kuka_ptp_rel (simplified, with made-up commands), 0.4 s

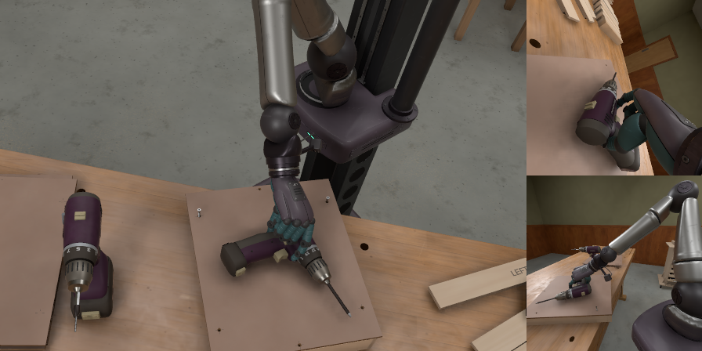R joints 27 33 68 122 15 1 -88, 421 303 91, 42 14 -90, -1 99 15, 39, tips 16 11 125, 17 86 125, 6 45 62, -10 43 56, -22 41 51. Torso joints 674. Camera 900 699 1071, -44 -44 -78, -80 59 11

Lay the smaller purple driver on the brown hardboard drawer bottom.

PTP_REL {A1 -0.19, A2 0.33, A3 -0.25, A4 0.01, A5 -0.17, A6 -0.24, A7 -0.11}
GRIP(43.6)
SET_thumb({thumb_x -2.2, thumb_y -46.0, thumb_z 11.7})
SET_index({index_x -2.0, index_y 42.9, index_z 9.1})
